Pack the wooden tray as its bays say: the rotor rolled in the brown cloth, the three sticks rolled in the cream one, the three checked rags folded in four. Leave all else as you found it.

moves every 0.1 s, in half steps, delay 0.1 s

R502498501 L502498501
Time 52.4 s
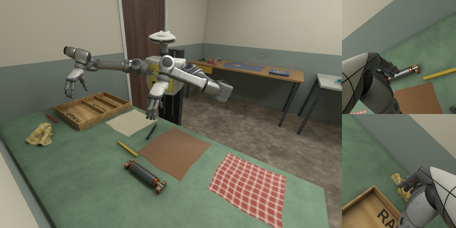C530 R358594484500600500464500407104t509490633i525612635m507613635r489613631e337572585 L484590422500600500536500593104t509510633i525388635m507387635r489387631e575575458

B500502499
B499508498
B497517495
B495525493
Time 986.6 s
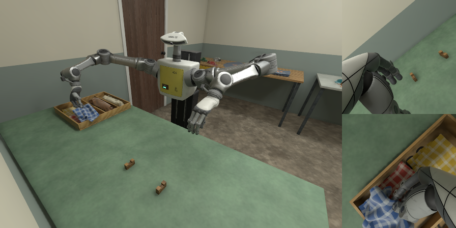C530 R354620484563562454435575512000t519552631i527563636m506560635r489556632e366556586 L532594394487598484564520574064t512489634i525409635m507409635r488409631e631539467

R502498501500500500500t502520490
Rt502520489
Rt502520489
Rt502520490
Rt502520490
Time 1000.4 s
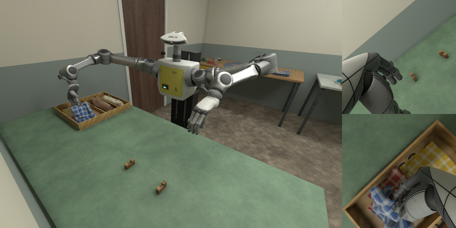C530 R348619489564562454436576514000t519552631i527563636m506560635r489555632e367556589 L532594394487598484564520574064t512489634i525409635m507409635r488409631e631539467

R481498518503502500500t502520490
R481498518t502520490
R481498518t502520489
R481500518t502520489
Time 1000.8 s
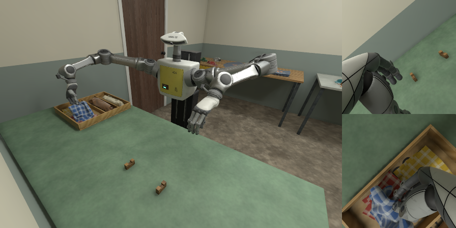C530 R343619492564562454437576515000t519552631i527564636m506560635r489555632e367557590 L532594394487598485564520574064t512489634i525409635m507409635r488409631e631539467

R478500519501502498500t502520489e501496498
R481500518t502520490e499498494
R481498518t502520490
R481500518t502520490
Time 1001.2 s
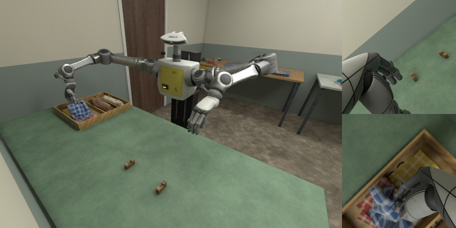C530 R339619496564562454438576516000t519552631i527563636m506560635r489555632e367556591 L532594394487598485564520574064t512489634i525409635m507409635r488409631e631539467

R482500517500502500500t502520490
R481500515t502520489
R482502517503500500500t502520489
R483502515503500500500t502520489
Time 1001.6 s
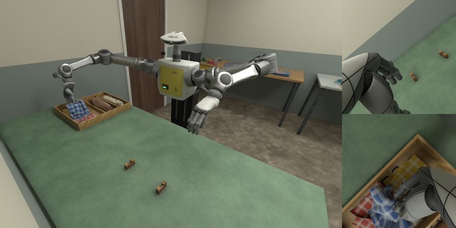C530 R334619499564562454438576517000t519552631i527564636m506560635r489555632e367557591 L532594394487598484564520574064t512489634i525409635m507409635r488409631e631539467

R485504513t502520490
R485504513t502520490
R487506513500500503500t502520490
R487506513502500504500t502520490
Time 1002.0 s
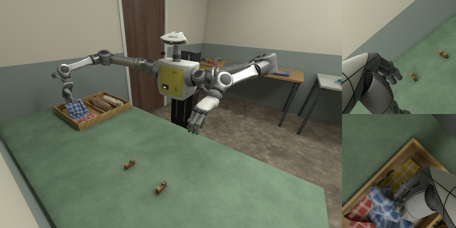C530 R331621502564562455438576518000t519552631i527563636m506560635r489555632e366558591 L532594394487598484564520574064t512489634i525409635m507409635r488409631e631539467

R486508512t502520489
R487510510502500501500t502520489
R490512510502500501500t502520489
R491510511t502520490
